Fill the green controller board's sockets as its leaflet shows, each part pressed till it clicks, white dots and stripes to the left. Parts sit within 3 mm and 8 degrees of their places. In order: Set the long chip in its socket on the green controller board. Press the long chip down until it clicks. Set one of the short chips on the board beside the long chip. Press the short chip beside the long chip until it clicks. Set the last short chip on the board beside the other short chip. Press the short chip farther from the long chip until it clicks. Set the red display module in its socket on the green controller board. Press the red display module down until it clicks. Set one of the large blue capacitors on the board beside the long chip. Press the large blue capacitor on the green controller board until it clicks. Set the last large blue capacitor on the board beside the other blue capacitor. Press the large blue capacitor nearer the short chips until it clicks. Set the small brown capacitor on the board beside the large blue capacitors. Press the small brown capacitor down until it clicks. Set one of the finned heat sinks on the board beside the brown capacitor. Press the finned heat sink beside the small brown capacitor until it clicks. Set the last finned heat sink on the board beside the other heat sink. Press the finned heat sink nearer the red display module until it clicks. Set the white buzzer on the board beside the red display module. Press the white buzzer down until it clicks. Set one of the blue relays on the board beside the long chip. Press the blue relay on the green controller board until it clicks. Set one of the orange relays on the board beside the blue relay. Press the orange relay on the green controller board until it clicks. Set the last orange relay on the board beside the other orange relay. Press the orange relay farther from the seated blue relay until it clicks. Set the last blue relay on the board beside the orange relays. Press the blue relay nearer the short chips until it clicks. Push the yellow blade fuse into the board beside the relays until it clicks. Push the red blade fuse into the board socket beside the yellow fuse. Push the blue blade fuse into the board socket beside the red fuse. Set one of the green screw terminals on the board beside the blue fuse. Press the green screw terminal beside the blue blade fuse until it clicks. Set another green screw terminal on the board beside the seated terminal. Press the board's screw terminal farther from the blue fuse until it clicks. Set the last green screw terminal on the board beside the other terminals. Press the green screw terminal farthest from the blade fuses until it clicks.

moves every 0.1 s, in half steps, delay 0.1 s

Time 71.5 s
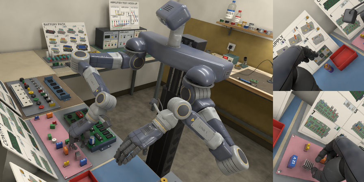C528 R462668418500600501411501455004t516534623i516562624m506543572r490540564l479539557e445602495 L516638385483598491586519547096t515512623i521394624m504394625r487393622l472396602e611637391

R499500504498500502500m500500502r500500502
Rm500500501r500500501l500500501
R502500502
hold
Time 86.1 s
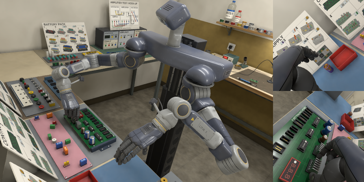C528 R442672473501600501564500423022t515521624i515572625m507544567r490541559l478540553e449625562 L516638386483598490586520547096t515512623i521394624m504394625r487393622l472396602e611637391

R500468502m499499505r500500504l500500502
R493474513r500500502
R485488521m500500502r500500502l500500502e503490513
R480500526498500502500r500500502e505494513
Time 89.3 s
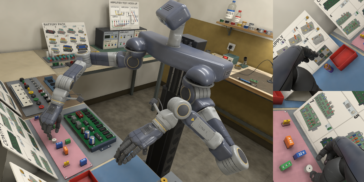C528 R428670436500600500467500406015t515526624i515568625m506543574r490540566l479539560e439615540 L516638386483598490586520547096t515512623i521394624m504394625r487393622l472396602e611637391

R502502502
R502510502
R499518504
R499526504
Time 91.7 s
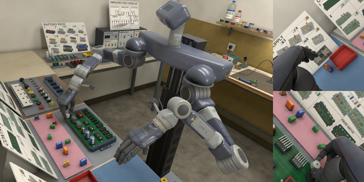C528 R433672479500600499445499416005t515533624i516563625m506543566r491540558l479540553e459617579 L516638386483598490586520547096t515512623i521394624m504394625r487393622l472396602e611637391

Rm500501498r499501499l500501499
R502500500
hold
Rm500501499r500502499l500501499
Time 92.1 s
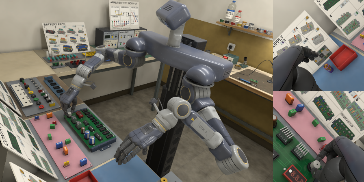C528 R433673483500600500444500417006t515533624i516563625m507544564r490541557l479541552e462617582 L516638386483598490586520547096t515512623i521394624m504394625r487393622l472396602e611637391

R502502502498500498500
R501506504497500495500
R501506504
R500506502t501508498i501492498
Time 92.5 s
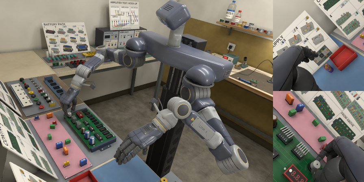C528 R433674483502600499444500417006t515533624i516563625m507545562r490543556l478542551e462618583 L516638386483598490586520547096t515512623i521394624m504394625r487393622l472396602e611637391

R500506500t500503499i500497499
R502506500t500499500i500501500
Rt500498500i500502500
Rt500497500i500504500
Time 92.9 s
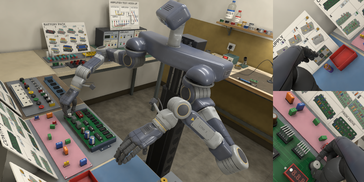C528 R433675483502600498444500417008t515532624i515564625m507545562r490543556l478542551e463618583 L516638386483598490586520547096t515512623i521394624m504394625r487393622l472396602e611637391

Rt500496500i500504500
R500496500t500494500i500504500m500499505r500498504l500498504
Ri500502500m500498507l500499503
R502494500t500495500i499503500m500499508r500498507l501498506
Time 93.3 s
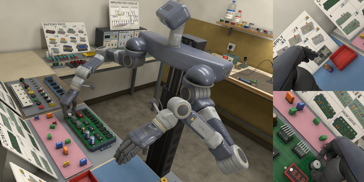C528 R433675483502600499444500417014t515528624i515568625m507545563r490543556l478541551e463618582 L516638386483598490586519547096t515512623i521394624m504394625r487393622l472396602e611637391

R502482500t500495500i499504500m500500506r500500504l501499503e494484499
R503470503i500503500m500500502r500500504l500500502e495476503
R510476512500500502500m500500502r500500502l500500502
R516488522502500502500m500500502r500500502l501499502
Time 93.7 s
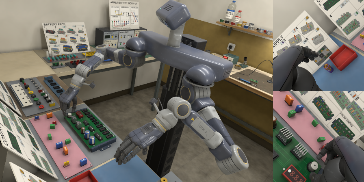C528 R433673483502600499444500417020t515523624i515572625m507544571r490541563l479539556e462615583 L516638386483598490586520547096t515512623i521394624m504394625r487393622l472396602e611637391

R519498526502500502500m500500503r500500502l501499503
R519506525502500502500
R513514517502500502500r500499501
R505518507
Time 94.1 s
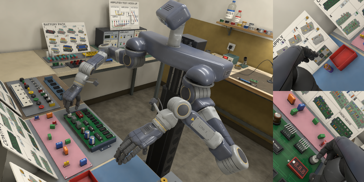C528 R437671488500600499444500417022t515521624i515573625m507543574r490541565l479539559e467615587 L516638386483598490586520547096t515512623i521394624m504394625r487393622l472396602e611637391

R501524506
R498532508
R498538510i499502501
R499542512
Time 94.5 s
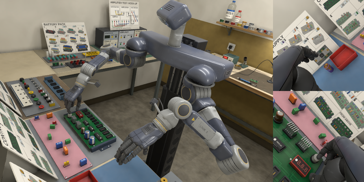C528 R437672488498600498444497417022t515521624i515571624m507544574r490540566l479539560e469617588 L517638386483598490586520547096t515512623i521394624m504394625r487393622l472396602e611637391

R499542514
Ri500504503
Ri500504503
hold
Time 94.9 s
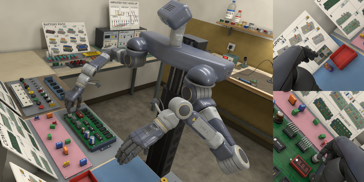C528 R437672488496600495444494417021t515521624i515571624m507544574r490540566l479539560e470618589 L517638386483598490586520547096t515512623i521394624m504394625r487393622l472396602e611637391

R498538512i500505503
R498516508i500506503
R500492500i500503502e470474486
R507476477508504493500e455474470
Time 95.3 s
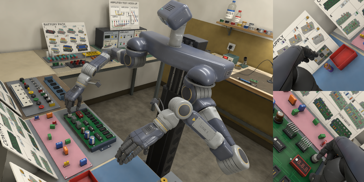C528 R437672489497600496444495417022t515521624i515573626m507544574r490540566l479539560e470617589 L517638386483598490586520547096t515512623i521394624m504394625r487393622l472396602e611637391

R519464449505504497500
R532464425502506500500i500498499
R540472406502508500500
R545482395502510500500e412512377
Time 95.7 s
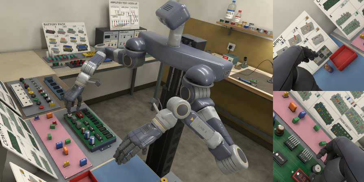C528 R441666479500600499441499419023t515521624i515574627m507544574r490540566l479539560e458615579 L516638386483598490586519547096t515512623i521394624m504394625r487393622l472396602e611637391

R543488393500510500500e425510363
R543492393500510500500e440508358
R545496393500510500500e455504354
R545498393498510502500e473504355
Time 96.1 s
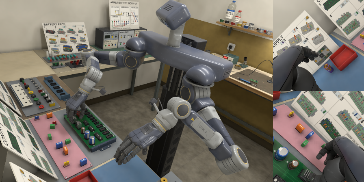C528 R450663456500600501435501424022t515521624i515572626m507544574r490540566l479539560e442617551 L516638386483598490586519547096t515512623i521394624m504394625r487393622l472396602e611637391

R545500393498510502500e491506357
R545504393500510500500e505504360
R545508393500510500500e518502367
R544512397498508502500e527502381
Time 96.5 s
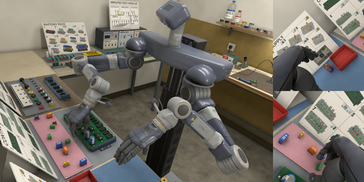C528 R458663435500600500430500428022t515521624i515572626m507544574r490540566l479539560e439618520 L516638386483598490586520547096t515512623i521394624m504394625r487393622l472396602e611637391

R540518406498508502500e535504395
R532526427498506500500e533508423
R523528452498504500500
R511518478
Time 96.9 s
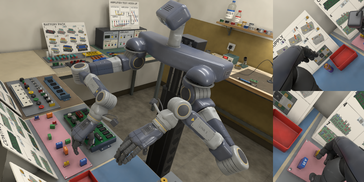C528 R468668411500600500425500434022t515521624i515572626m507544574r490540566l479539560e446619497 L516638385483598490586520547096t515512623i521394624m504394625r487393622l472396602e611637391

hold
hold
hold
R499510504
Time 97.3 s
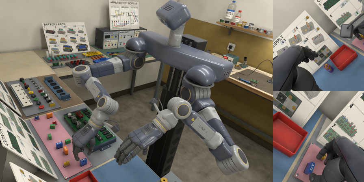C528 R469670408500600500425500434022t515521624i515572626m507544574r490540566l479539560e448620494 L516638386483598490586520547096t515512623i521394624m504394625r487393622l472396602e611637391

R499520504
R499526504
R499526504t501503500i500494499
R500520502t501504500
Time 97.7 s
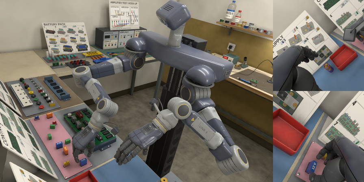C528 R469674408500600500425500434022t515521624i515572626m507544574r490540566l479539560e449622494 L516638385483598490586520547096t515512623i521394624m504394625r487393622l472396602e611637391

R500510502i499494500
R502504502t500504500i500496500
Rt500503500i500496500
Rt499504500i500499500
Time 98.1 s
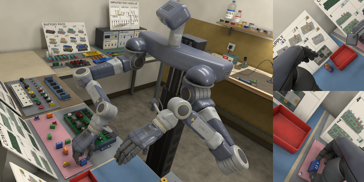C528 R469677408500600500425500434015t515525624i515566626m507544574r490540566l479539560e449624495 L516638386483598490586520547096t515512623i521394624m504394625r487393622l472396602e611637391

R501496504t500502500i501496499m500500499
R505484513t500506499i501491498m500500497r500501498l500501498
R511470525t501510497i502487496r500500497l501500497
R523466546m500500497e488488516
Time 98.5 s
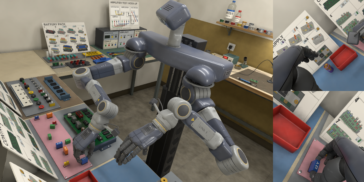C528 R469676409500600500425500434014t515526625i515565625m507544573r490540566l479539559e449623495 L516638385483598491586520547096t515512623i521394624m504394625r487393622l472396602e611637391

R535470567t502512497i502488497m500500497r500500497l501500497e484490525
R542476582i501489497m500500497r500500497e485498532
R546484592m500500497l500500498e489504532
R549490596m500500497r500500497l500500498e494510529
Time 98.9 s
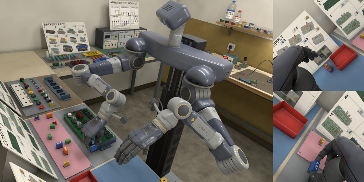C528 R477669424500600499425499434013t516525624i515564625m507544569r490540561l479539555e445622501 L516638386483598491586520547096t515512623i521394624m504394625r487393622l472396602e611637391

R550496594502500500500e495512525
R547500588m500500497r500501497l500501498e498514518
R542504581e501516515
R533510564m500500497l500501498e501516513
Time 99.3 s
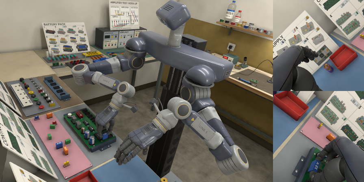C528 R486668442499600499425499434013t516525624i515564625m507544566r491540559l479539553e444624506 L516638386483598490586520547096t515512623i521394624m504394625r487393622l472396602e611637391

R521512543500502500500m500501498r499501498e503512507
R512508523
hold
R502500502m500501499r500502499l500501499
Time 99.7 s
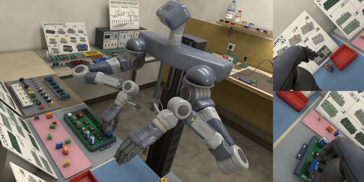C528 R491670452500600499424499435014t516525624i515564625m507545563r490541556l479540551e445627508 L516638386483598490586520547096t515512623i521394624m504394625r487393622l472396602e611637391

hold
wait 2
R502500502502498500500
R502504502
R502506502
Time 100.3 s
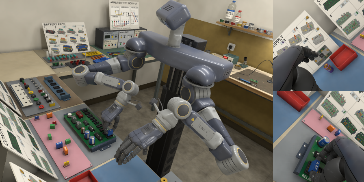C528 R491670452500600500424500435014t516525624i515564625m507546562r490543556l478541550e445627508 L516638386483598490586520547096t515512623i521394624m504394625r487393622l472396602e611637391

R500508502t500509498i501492498
R500508502t500503499i500497499
R502506502t500499500i500501500
Rt500498500i500502500
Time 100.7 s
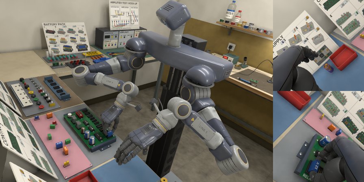C528 R491672452499600500425500434015t516525624i515564625m507546562r490543556l478541550e445627508 L516638386483598490586520547096t515512623i521394624m504394625r487393622l472396602e611637391

Rt500497500i500503500
Rt500496500i500504500
R503498505t500496500i500507500m500499505r500498504l501498502
R503496505t500498500m500499506l500498505
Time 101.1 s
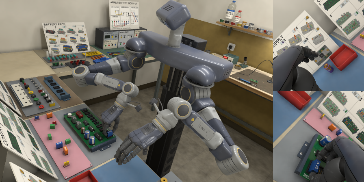C528 R492672452499600500425500434021t515522624i515568625m507546563r490543556l478541551e445628508 L516638386483598490586520547096t515512623i521394624m504394625r487393622l472396602e611637391

R503494503m499500506r500498507l500499504
R502482502m499500506r500500504l500499506
R501470504m499499505r500500502
R510476512m500499504r500500502l501500504e497476485
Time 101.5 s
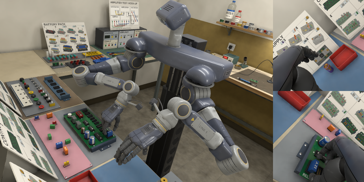C528 R492670452500600500425500434024t515520624i515573625m506545569r490541562l478540556e445627508 L516638386483598490586520547096t515512623i521394624m504394625r487393622l472396602e611637391

R521488519r500500502e497466475
R526498522m500500502e498468471
R524506521r500500502e500472473
R513512515e499478485
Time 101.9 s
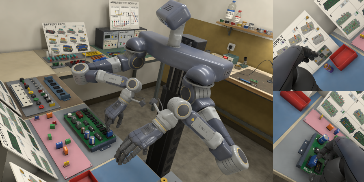C528 R496668455499600500425500434024t515520624i515574625m506544574r490541564l479539559e445622503 L516638386483598490586520547096t515512623i521394624m504394625r487393622l472396602e611637391

R504518509e497484495
R501522506500500498500r500499501e496486501
R500528508e497492503
R500534508e499500504
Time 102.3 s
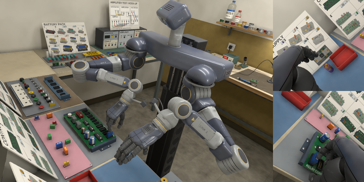C528 R497669456499600498425498434023t515520624i515573625m506544574r490540566l479539559e444617500 L517638386483598490586520547096t515512623i521394624m504394625r487393622l472396602e611637391

R502538509
Ri500501502
R504536511
Ri500502503
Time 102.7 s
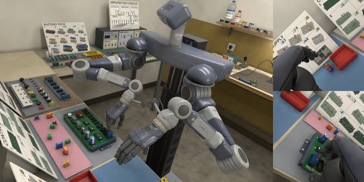C528 R497669456497600495424495435023t515520624i515572624m506544574r490540566l479539559e444616500 L517638386483598490586520547096t515512623i521394624m504394625r487393622l472396602e611637391

hold
R502532511
R503512507i500503503
R498490502511496494500i500502501e493478505
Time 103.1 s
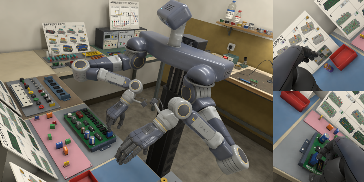C528 R497669456497600495425495434023t515520624i515573625m506544574r490540566l479539559e444616500 L517638386483598490586520547096t515512623i521394624m504394625r487393622l472396602e611637391

R480478488507484495500t500505499i500495499m500500499r500500499e476454536
R461472473505468497500t500501500i500498499m501500500r499500500e463442578
R444478466503450497500m501500500e465438617
R431484457500438498500m500500501
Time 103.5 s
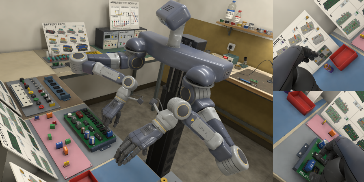C528 R491665452500600500437500422020t515522624i515571625m507544574r490540566l479539559e440608507 L516638385483598491586519547096t515512623i521394624m504394625r487393622l472396602e611637391

R422490453500434500500m499500500
R423494451498434500500r501500500
R430496453498440498500e504452548
R437498458498448500500e504448519
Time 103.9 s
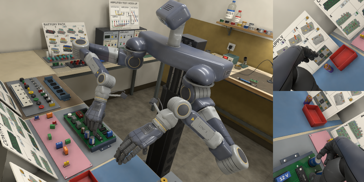C528 R475664442500600501481501402022t515521624i515572626m506544574r490540566l479539560e437597530 L516638386483598490586520547096t515512623i521394624m504394625r487393622l472396602e611637391

R443498461498452500500
R444500464498454500500
R446504464498454500500e494562489
R443506461498450500500e496598481
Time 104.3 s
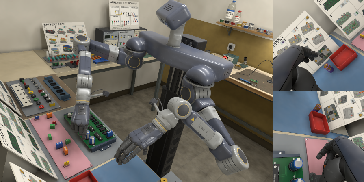C528 R462664433500600501516501401022t515521624i515572626m506544574r491540566l479540560e437592532 L516638386483598490586520547096t515512623i521394624m504394625r487393622l472396602e611637391

R437514458498444500500e503600458
R439520459498442502500e508572434
R450524467498452502500
R468526479500468502500
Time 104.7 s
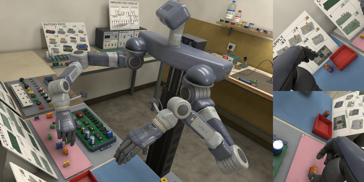C528 R449667424501600500553500415022t515521624i515572626m506544574r491540566l479540560e438610523 L516638386483598490586520547096t515512623i521394624m504394625r487393622l472396602e611637391

R485514493500486502500
R496502499
hold
hold
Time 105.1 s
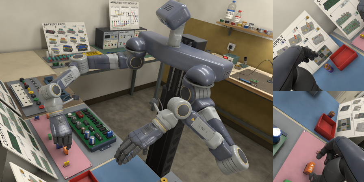C528 R446670422500600500561500421022t515521624i515572626m506544574r491540566l479540560e439614516 L516638386483598490586520547096t515512623i521394624m504394625r487393622l472396602e611637391

R500510502500502500500
R500522502
R500528502500502502500
R500528502500502502500t500503501i500495500
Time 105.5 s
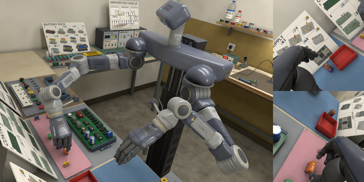C528 R446672422500600500560500420022t515521624i515572626m506544574r491540566l479540560e439615516 L516638386483598490586520547096t515512623i521394624m504394625r487393622l472396602e611637391

R502520502t500504501
R502512502t500505500i500494500
Rt500506500i500494500
Rt500506500i500494500
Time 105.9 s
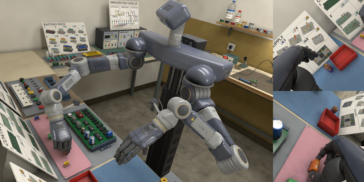C528 R446677422500600500560500420015t515525625i515567626m506543574r491540566l479540560e440618516 L516638386483598490586520547096t515512623i521394624m504394625r487393622l472396602e611637391

R502500502t500501499i500498499
R502496502t500505498i500494498m500500499r500500499l500500499
R505480505500504500500t500510497i501490497m500500497r500500497l500500497e495482505
R512460511500512500500t501513497i502488497
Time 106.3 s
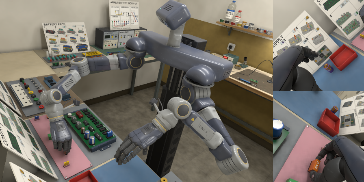C528 R446677422500600500560500420014t515526624i515565625m506544574r491540566l479540559e440618517 L516638386483598490586520547096t515512623i521394624m504394625r487393622l472396602e611637391

R527446526500528500500t501512497i502489497m500500497r500500497
R543444540500546500500m500500497r500500497l501500498
R549454547500554500500i501489497m500500497l501501498e491436570
R553468548500556500500m500500497r500500497l501501498e495426554
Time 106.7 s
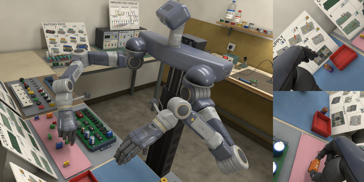C528 R451667426499600500542501409012t515527624i516565625m506544570r491540562l479540556e437609526 L516638386483598491586519547096t515512623i521394624m504394625r487393622l472396602e611637391

R555480548500556498500m500500497r499500497l500500498
R556488547500554498500e502452529
R556492547500554498500m500500497r500501497l500500498e503474515
R556496547500558498500
